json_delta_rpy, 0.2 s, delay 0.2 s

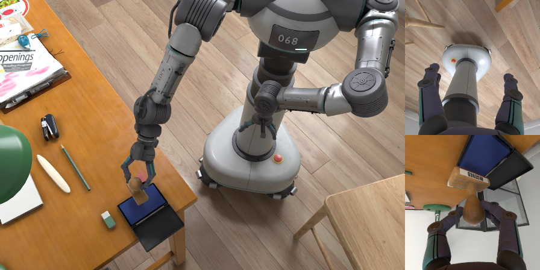R 492 -305 815, 70 -11 -71, 16 99 0, 22, tips 0 -16 95, 8 15 96, -8 19 97. L 224 -31 687, 0 0 -100, 0 -100 0, 83, tips 0 50 96, 8 -49 97, -8 -49 97. Camera 797 -121 1577, -51 -6 -86, -18 98 3

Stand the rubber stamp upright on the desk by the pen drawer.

{"right": {"position": {"x": -36.0, "y": -31.4, "z": -0.5}, "rotation": {"roll": -0.3, "pitch": -0.4, "yaw": -3.4}, "grip": 0.08}}
